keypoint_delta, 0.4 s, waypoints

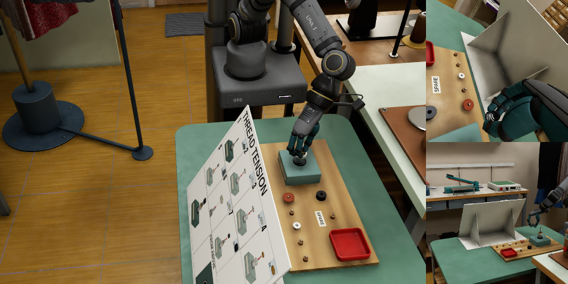R 204 708 748, 0 100 -1, -76 0 -65, 12, tips 13 28 104, 20 52 104, 5 53 105. Base. Camera 840, -1 67 74, 100 2 0

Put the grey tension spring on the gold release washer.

R511500545490500495508500510t501508498i499497499m500496498 B500500500
